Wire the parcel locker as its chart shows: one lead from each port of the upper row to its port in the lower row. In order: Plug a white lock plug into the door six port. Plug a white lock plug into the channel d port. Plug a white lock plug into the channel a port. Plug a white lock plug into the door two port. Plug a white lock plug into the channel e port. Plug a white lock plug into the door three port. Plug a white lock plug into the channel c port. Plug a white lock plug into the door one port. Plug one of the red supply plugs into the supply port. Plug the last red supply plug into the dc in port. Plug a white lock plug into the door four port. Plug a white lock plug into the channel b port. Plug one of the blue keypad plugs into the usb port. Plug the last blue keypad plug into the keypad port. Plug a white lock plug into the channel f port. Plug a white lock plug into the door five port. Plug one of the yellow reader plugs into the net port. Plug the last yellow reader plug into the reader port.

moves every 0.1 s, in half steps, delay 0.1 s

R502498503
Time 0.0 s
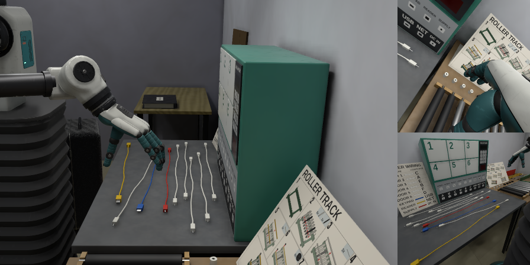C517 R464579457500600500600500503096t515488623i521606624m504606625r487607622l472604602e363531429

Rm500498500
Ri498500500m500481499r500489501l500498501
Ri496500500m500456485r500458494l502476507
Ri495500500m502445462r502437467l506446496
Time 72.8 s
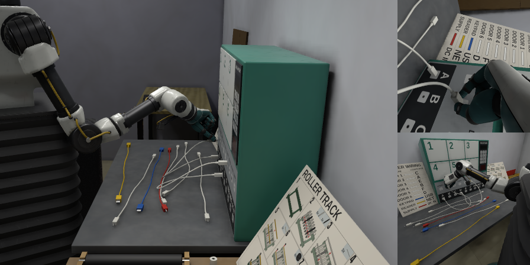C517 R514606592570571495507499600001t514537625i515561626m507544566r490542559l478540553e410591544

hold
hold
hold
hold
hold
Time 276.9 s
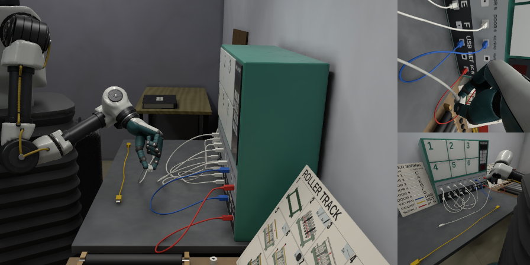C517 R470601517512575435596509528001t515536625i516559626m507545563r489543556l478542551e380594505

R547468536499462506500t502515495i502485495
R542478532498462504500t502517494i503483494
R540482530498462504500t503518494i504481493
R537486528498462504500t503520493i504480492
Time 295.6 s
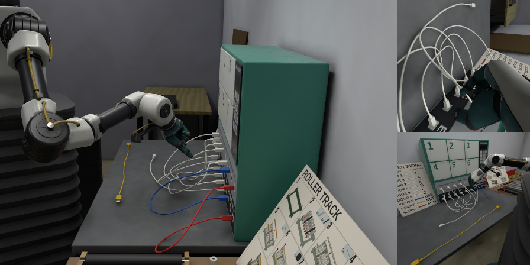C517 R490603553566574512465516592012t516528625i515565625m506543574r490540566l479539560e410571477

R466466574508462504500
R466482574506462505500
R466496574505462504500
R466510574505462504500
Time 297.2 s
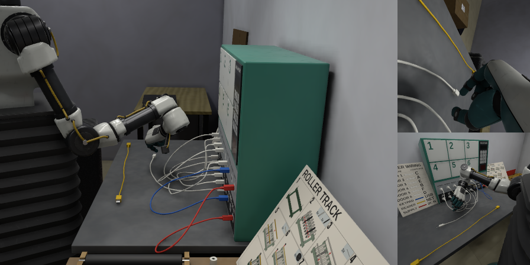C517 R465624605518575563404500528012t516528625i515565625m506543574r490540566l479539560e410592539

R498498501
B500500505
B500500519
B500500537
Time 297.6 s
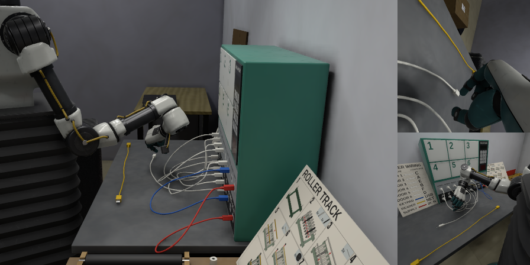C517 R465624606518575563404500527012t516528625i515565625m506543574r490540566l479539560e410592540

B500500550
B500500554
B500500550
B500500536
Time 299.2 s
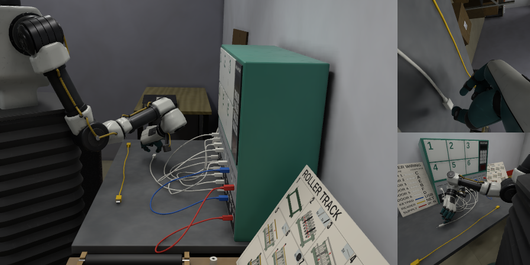C517 R456631626506575565400500509011t516529625i515565625m506543574r490540566l479539560e414592550

hold
hold
R499510516
R500524529
R501530526
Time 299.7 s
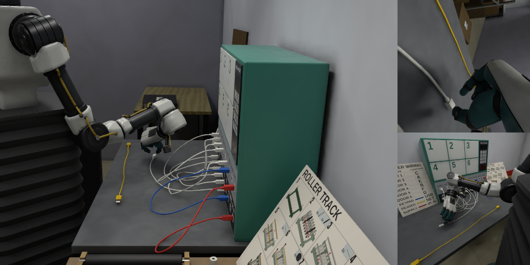C517 R456633628506575565400500509011t515529625i515565625m506543574r490540566l479539560e414592553

R499528513
R499518503
hold
Rt501500500
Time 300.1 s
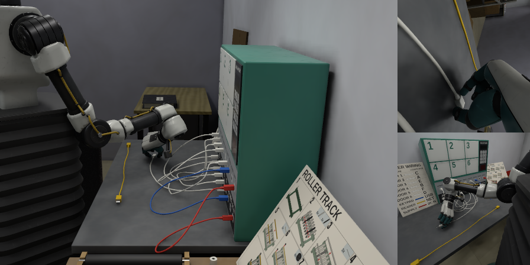C517 R457638630506575566400500509011t514529625i515566625m506543574r490540566l479539560e415591555

Ri500499500
Rt501506500i501494500
hold
Ri501494500
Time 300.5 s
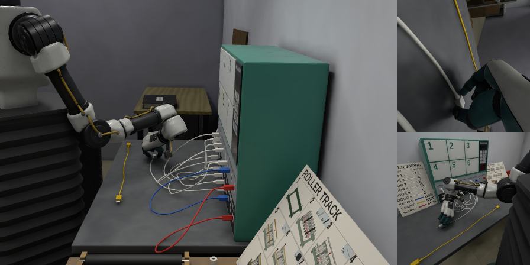C517 R457638630506575566400500509006t515533625i515564626m506543574r490540566l479539560e415591555

Rt500505500i501492500
Rt500505500
Rt500505500i501491499
Rt501504498i502492497m500500499
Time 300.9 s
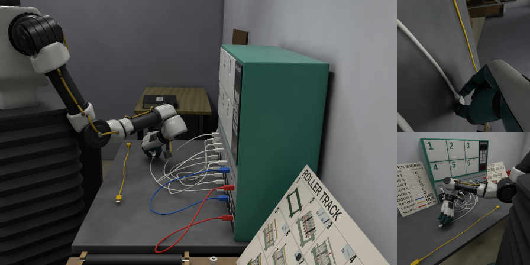C517 R456638630506575566400500509001t515536625i515561627m506543575r490540566l479539560e415591555

Rt501508497i502488496m500500498r500500498l500501498
Rt502512495i503484494m500500497r500500497l500500497
Ri502485495m500500497l501500497
Rt501512496m500500497r500500497l501500497
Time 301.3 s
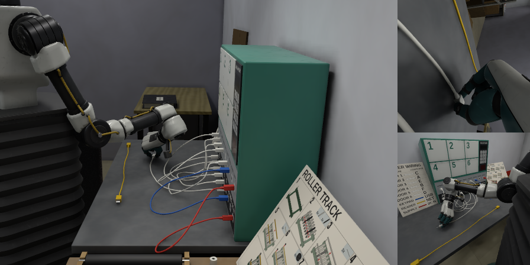C517 R456638630506575566400500509000t515537624i515560626m506543572r490540563l479539557e415591555

Rm500500497r500500497
Ri503485495m500500497l500500498
Rm500500497r500500497l500500498
hold
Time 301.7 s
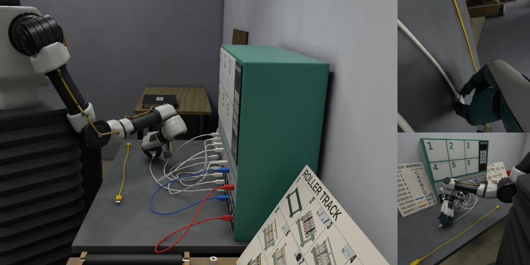C517 R456638630506575566400500509000t515537624i516560626m506544568r490540560l479539554e415591555

R499498498t502514496i503483494m500500497r500501497l500501498
R499478498t502518494i503479492m500500497l500501498
R499454498t502518493i503478491m500500497
R498434501t502514495i503484494m500500497r499501499l500501499
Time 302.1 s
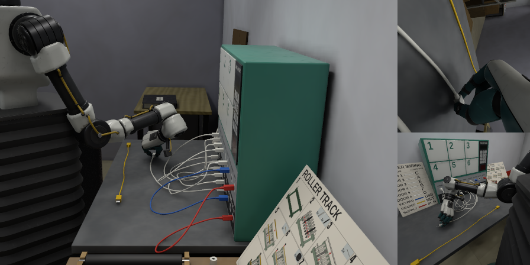C517 R457634630506575565400500509000t515536624i515559626m506544565r490541558l479540552e414591555

R497434499t501509497i502489497m500501498l500501499
R498454501r500501499
Rr500501499
hold
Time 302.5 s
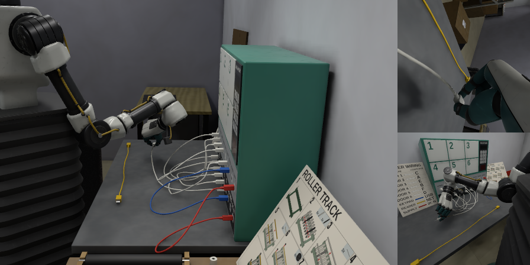C517 R457625630506575565400500509001t515536624i516559627m506545563r490542557l478541551e415591554

Rr500502499
B500500499
B500500489
B500500472
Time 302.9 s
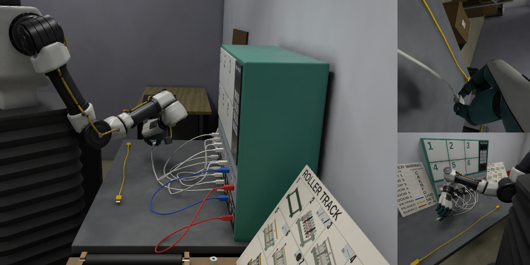C517 R457625629507575565400500510001t515536624i516559627m506545563r490543556l478541551e415591554

B500500455
B500500445
B500500444
B500500454
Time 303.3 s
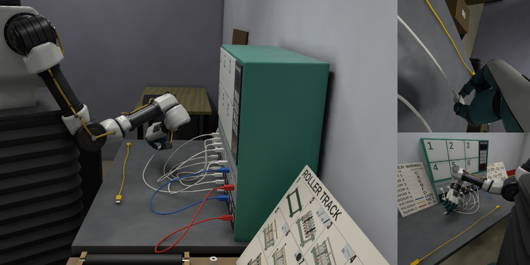C517 R465625614516575564403500524001t515536624i516559627m506545563r490543556l478541551e412591545

B500500469
hold
hold
hold
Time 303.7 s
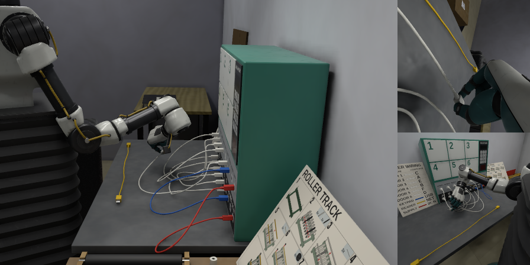C517 R467625608519575563404500529001t515536624i516559627m506545563r490543556l478541551e411591542

hold
hold
R509472477500514500500
R521448454500528500500
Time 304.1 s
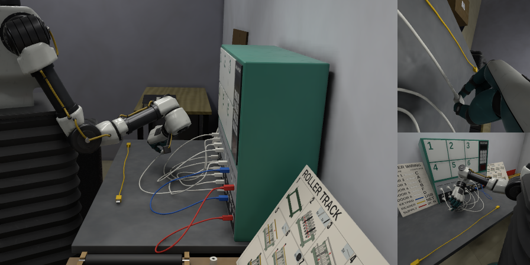C517 R468623606521575562405500532001t515536624i516559627m506545563r490543556l478541551e411591540

R528432439500536500500t502511497i502488496
R529430436500538500500t502512496i502486495
R529428436500540500500t502514495i502484494
R528432439500538500500t502517494i502483493
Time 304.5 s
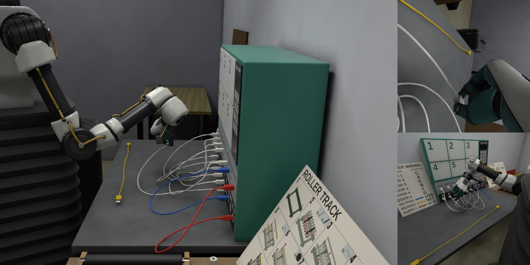C517 R475609593537576554418500557001t515536624i516558626m506545563r490543556l478541551e412591522

R531438440502538499500t502518493i503482493
R532446437502540499500t502516494i503484494
R532458437500540500500t502518493i503482493
R533466436500540500500t503520493i504480492
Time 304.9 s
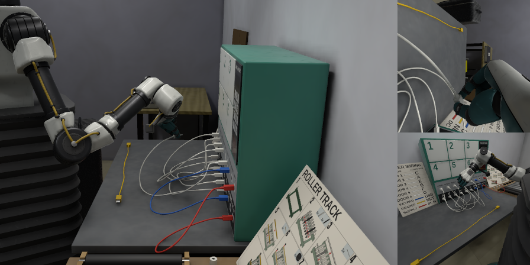C517 R483598579551576541437500578000t515536624i516558626m506545563r490543556l478541551e414585501

R533476438499538498500t502518494i503482493
R532484441499538498500t502516495i502484494
R532494441502538499500t502517494i501481493
R534502440502540499500t502516494i503484494
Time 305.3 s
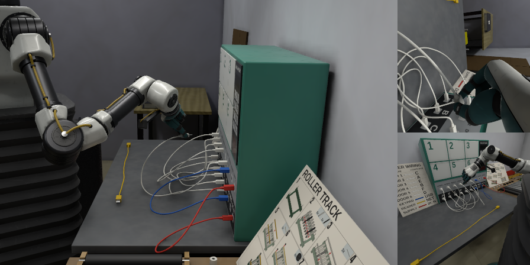C517 R490595565560576526461500592001t516536624i516558626m506545563r490543556l478541551e413576484

R537510438499540498500t502518493i503482493
R543514439499540498500t502516495i503484494
R552522445499536498500t502518494i503481493
R562530452499532498500t503519493i504480492
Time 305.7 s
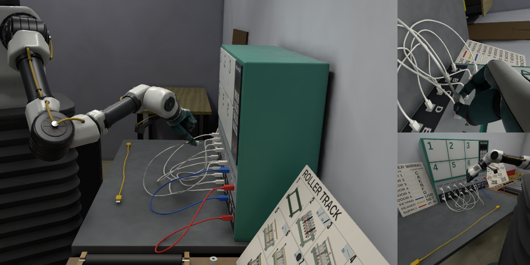C517 R500599551565576508487500599000t516536624i516558626m506545563r490543556l478541551e411571476

R567536471500522500500
R560536492
R537522504
hold
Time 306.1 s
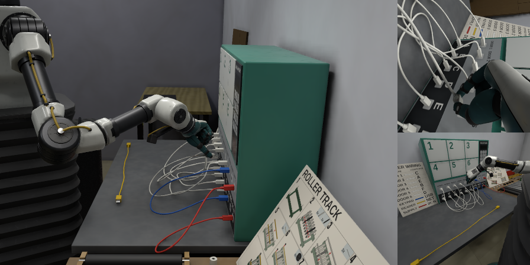C517 R512606547565576502497500600000t516537624i520558626m506545563r490543556l478541551e413577485

R498498501t502516494i499482493
Rt502511496i498487495m500500499
Rt502509497i498489496
Rt503510497i501490497
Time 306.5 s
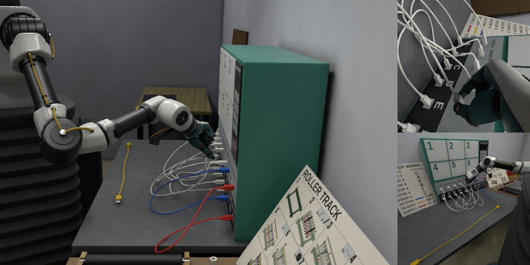C517 R512606547565576502497500600001t516535624i516558626m506545562r490543556l478541551e413577485

hold
Rt501511497m500500501
hold
hold
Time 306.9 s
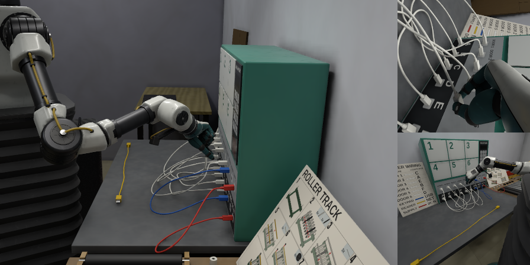C517 R512606547565576502497500600001t517536625i516559626m506545563r490543556l478541551e413577485

R506494501500498500500t500509498i501490497
R512494499500496500500t500508498i501491497r500499501
R513494501m500500501l500500501
R511496502t499507497i501492497m500500502r500499502
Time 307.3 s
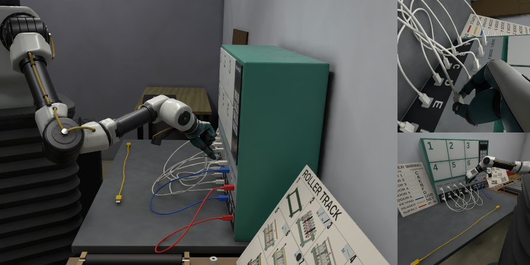C517 R514605547565576503495500600001t517536625i516559626m506545563r490542557l478541551e415576486

R509496503i501492498l501500502
R509496503m500500502
R508496502t500507498l501499501
R508496502r500500501
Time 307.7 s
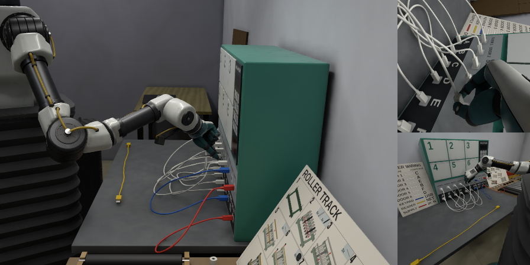C517 R516605547565576503495500600001t516536624i515560627m506545566r490542558l479541553e417577488

R506498501t500506499
Rt500507498i501491497
R503498501499500498500t500509498i502490497r499500499
Rt500510497i502489496m500500499l500501499
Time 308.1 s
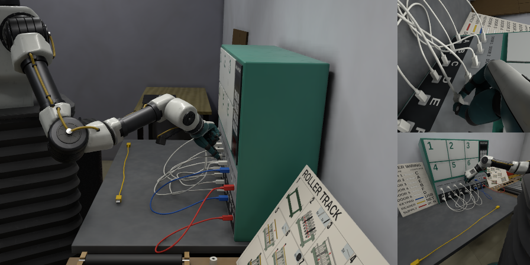C517 R516605547565576503495500600001t516536624i516559626m506545566r490542559l479540553e417577488

Rt500511497i502488496m500500498r500501498
Rt500512496i502487496r500501498l500501498
Rt501520492i503479492r500500499l500500499
R506496501497498499500t503531486i506469485
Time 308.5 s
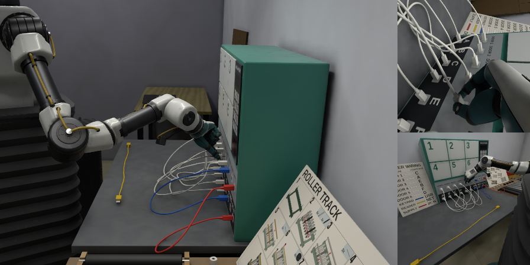C517 R516605547565576503495500600000t517536624i515559626m507545564r490543557l478541551e417577488

R509496499t503534483i507465481
R512496499497496499500m500500499r500501499
R512498499497496499500
R510498500497496499500i507464480
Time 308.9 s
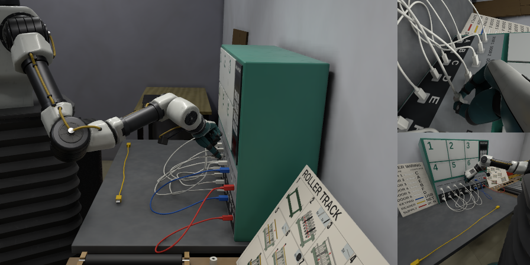C517 R517605547565576504492502600000t517538624i516559626m507545563r490543556l478541551e419576489

R512498499496498498500
R514496500496498498500
R514498500496498498500
R516498499
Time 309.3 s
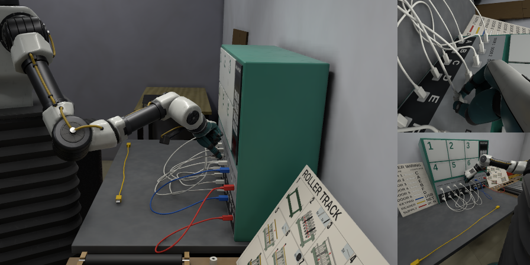C517 R518605547565576504490504599000t518538624i516559626m507545563r490543556l478541551e420576491

R519498499
R522498500
hold
R514498500t500532484l500501499
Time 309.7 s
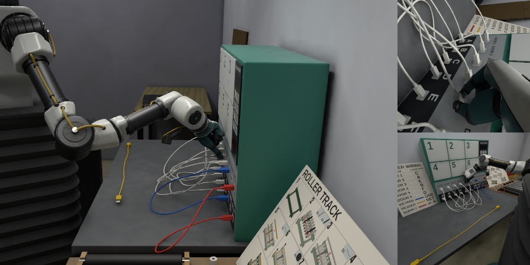C517 R519605547565576504490504599000t518538624i516559626m507545563r490543556l478541551e421577492

hold
hold
R506498501503506498500t499529486i507466482
R498498501507512500500t498526489i506469485
R494498502507510500500t498523490i505472487
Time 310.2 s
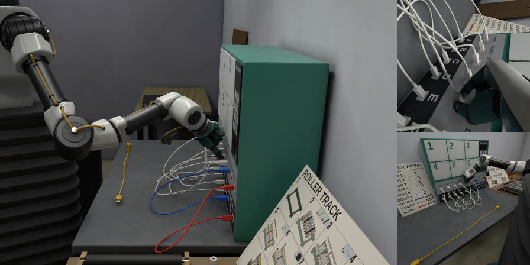C517 R519605547565576503493501600000t517538624i516559626m507545563r490543556l478542551e419577491

R492496503t499521491i505474488
R494496502t499520492i504476490
Rt499513495i503482493
Rt499511497i502485495
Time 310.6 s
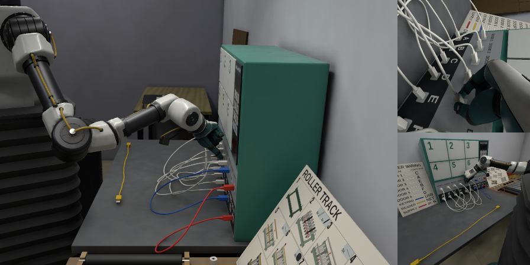C517 R519605547565576503495500600000t515537624i518559626m507545563r490543556l478542551e418577490

Rt499512496i501484494
Rt500511497i502487496
Rt500504499i500496499
Rt500499500i500501500
Rt500497500i500503500
Rt501495499i500505499
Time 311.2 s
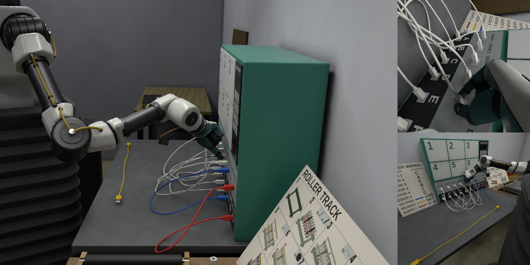C517 R518605547565576503495500600003t514535625i516561627m507545563r490543556l478542551e418577490

Rt501492500i499507499m500501503r500498503l501498503
Rt501495500i499505499m500499504r500497504l500499503
Ri499501499m500499508r500498507l501498506
R494494502i500499500l500499503
